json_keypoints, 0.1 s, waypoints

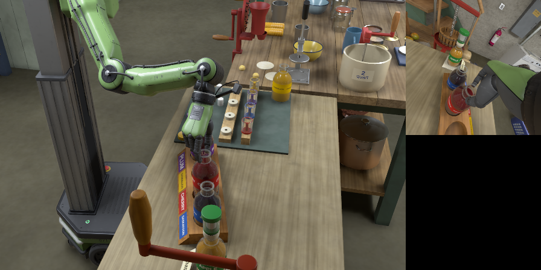R 473 -591 192, 9 -4 -100, -40 -91 0, 18, tips 16 24 125, 16 69 126, 7 45 63, -10 43 56. Base. Camera 526 -1524 941, -5 81 -59, 100 5 -1
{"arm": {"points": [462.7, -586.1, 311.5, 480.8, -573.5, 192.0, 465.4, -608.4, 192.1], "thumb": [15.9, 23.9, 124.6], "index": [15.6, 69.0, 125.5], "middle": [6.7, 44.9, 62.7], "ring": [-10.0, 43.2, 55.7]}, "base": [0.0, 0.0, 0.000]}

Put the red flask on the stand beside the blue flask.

{"arm": {"points": [462.9, -586.5, 301.4, 477.9, -580.3, 181.9, 468.5, -601.0, 181.8], "thumb": [17.4, 43.9, 119.4], "index": [17.5, 50.1, 120.0], "middle": [6.7, 44.4, 63.0]}, "base": [0.0, 0.0, -0.001]}
